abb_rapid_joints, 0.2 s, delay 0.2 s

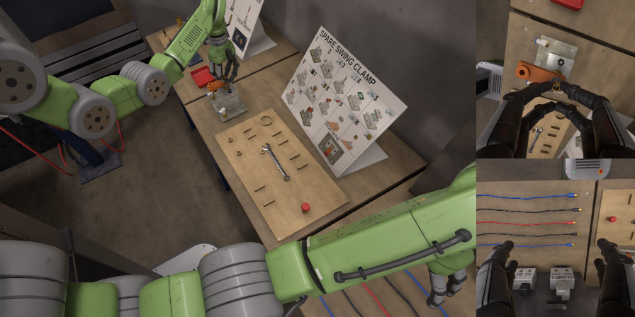R joints 14 10 73 32 116 152 12, 561 -319 270, 0 0 -100, 0 100 0, 126, tips 18 -74 147, 18 74 147, -18 74 147, -18 -74 147. L joints 29 23 37 43 134 128 -58, 552 453 147, 0 0 -100, 96 27 0, 9, tips 18 13 146, 18 -12 146, -18 -6 144, -18 6 144. Torso joints 804. Base. Camera 299 -316 817, 15 53 -83, 88 -46 -14
T_ROB_R: MoveAbsJ [14.4,10.0,72.6,32.0,116.1,152.4,11.8], vmax, fine, tool0;
T_ROB_R: g_MoveTo 126.1;
T_ROB_R: Set_thumb [18.4,-73.8,146.7];
T_ROB_R: Set_index [18.4,73.7,146.7];
T_ROB_R: Set_middle [-18.4,73.7,146.7];
T_ROB_R: Set_ring [-18.4,-73.7,146.7];
T_ROB_L: MoveAbsJ [28.6,22.6,36.8,43.0,134.5,128.0,-58.5], vmax, fine, tool0;
T_ROB_L: g_MoveTo 8.8;
T_ROB_L: Set_thumb [18.3,12.8,145.6];
T_ROB_L: Set_index [18.4,-11.9,145.7];
T_ROB_L: Set_middle [-18.4,-6.1,143.5];
T_ROB_L: Set_ring [-18.4,5.9,143.6];
Set_torso [804.2];
Set_base [0.0,0.0,0.0];

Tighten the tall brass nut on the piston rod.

T_ROB_R: MoveAbsJ [14.4,10.0,72.5,32.0,116.2,152.4,11.8], vmax, fine, tool0;
T_ROB_L: MoveAbsJ [29.8,16.8,47.1,37.2,135.5,126.3,-115.5], vmax, fine, tool0;
T_ROB_L: g_MoveTo 0.0;
T_ROB_L: Set_thumb [18.2,4.1,142.0];
T_ROB_L: Set_index [18.4,0.5,140.1];
T_ROB_L: Set_middle [-18.4,0.8,140.6];
T_ROB_L: Set_ring [-18.4,-1.0,140.6];
Set_base [-0.1,-0.2,0.0];
